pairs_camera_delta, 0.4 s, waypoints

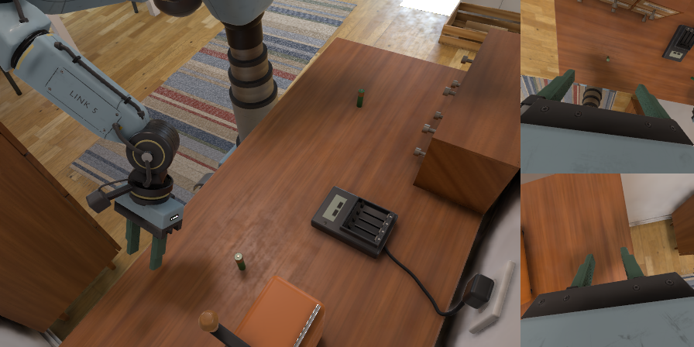R -205 143 627, -21 89 41, -84 -38 40, 47. L 253 -372 627, 11 60 79, -56 69 -45, 110. Camera 640, -11 -60 -79

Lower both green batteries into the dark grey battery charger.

R: position x=+2 y=+37 z=-24 rotation rx=-10.9 ry=-15.9 rz=-16.1 grip=-3 | L: position x=+0 y=+0 z=+0
